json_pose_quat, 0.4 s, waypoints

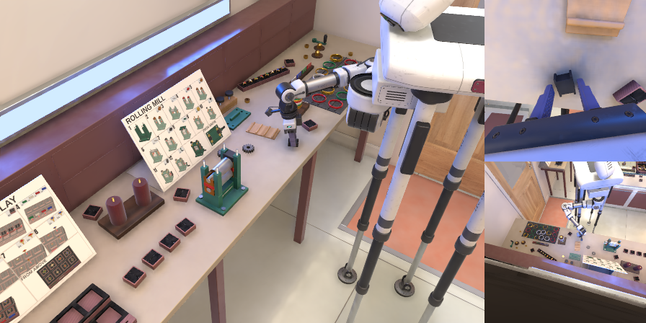R 472 -207 26, -20 -1 -98, 9 -100 0, 42. Base. Camera 380 1172 1110, 16 -73 -66, -98 -22 0
{"arm": {"position": [0.472, -0.207, 0.026], "rotation": [0.003, 0.994, 0.043, -0.102], "gripper": 0.042}, "base": [0.000, 0.000, 0.000]}

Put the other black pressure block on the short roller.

{"arm": {"position": [0.472, -0.207, 0.025], "rotation": [0.003, 0.994, 0.043, -0.103], "gripper": 0.000}}
